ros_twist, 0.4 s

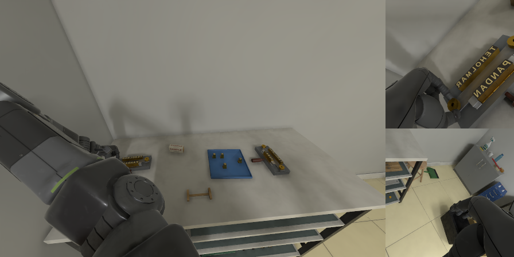R 318 -387 312, 1 0 -100, 100 0 1, 96, tips 15 -12 123, 21 106 124, 4 106 125, -13 107 122, -28 104 102. L -28 730 47, 0 0 -100, -65 -76 0, 9, tips 16 -31 124, 15 -64 125, 7 -45 63, -10 -42 56, -22 -42 51. Base. Head 56 32. Camera 52 75 575, 47 70 -54, 82 -57 -2

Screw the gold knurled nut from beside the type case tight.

right_twist: {linear: {x: 0.000, y: 0.000, z: 0.000}, angular: {x: 0.00, y: 0.00, z: 0.00}}
right_gripper: {position: 0.096}
right_thumb: {thumb_x: 0.000, thumb_y: 0.000, thumb_z: 0.000}
right_index: {index_x: 0.000, index_y: 0.000, index_z: 0.000}
right_middle: {middle_x: 0.000, middle_y: 0.000, middle_z: 0.000}
right_ring: {ring_x: 0.000, ring_y: 0.000, ring_z: 0.000}
right_little: {little_x: 0.000, little_y: 0.000, little_z: 0.000}
left_twist: {linear: {x: 0.001, y: 0.002, z: 0.011}, angular: {x: 0.00, y: 0.00, z: 0.96}}
left_gripper: {position: 0.013}
left_thumb: {thumb_x: 0.001, thumb_y: 0.030, thumb_z: 0.007}
left_index: {index_x: -0.003, index_y: -0.029, index_z: 0.007}
left_middle: {middle_x: 0.000, middle_y: 0.000, middle_z: 0.000}
left_ring: {ring_x: 0.000, ring_y: 0.000, ring_z: 0.000}
left_little: {little_x: 0.000, little_y: 0.000, little_z: 0.000}
cmd_vel: {linear: {x: 0.000, y: 0.000}, angular: {z: 0.000}}
head: {pan: 0.00, tilt: 0.00}
